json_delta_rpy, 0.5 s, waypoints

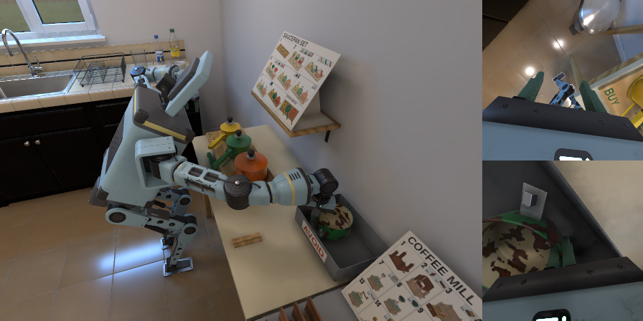R 622 -557 797, -1 -1 -100, -86 51 1, 3. L 300 424 885, -1 0 -100, 66 -75 -1, 70. Base. Camera 145 -1073 1602, 24 75 -62, 95 -32 -1

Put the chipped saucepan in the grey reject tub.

{"right": {"position": {"x": 0.8, "y": -0.1, "z": -8.3}, "rotation": {"roll": -0.6, "pitch": -0.8, "yaw": 0.1}, "grip": 0.00}, "left": {"position": {"x": -0.5, "y": 0.5, "z": -0.1}}, "base": {"forward": 0.0, "left": 0.1, "turn_left": 0.0}}
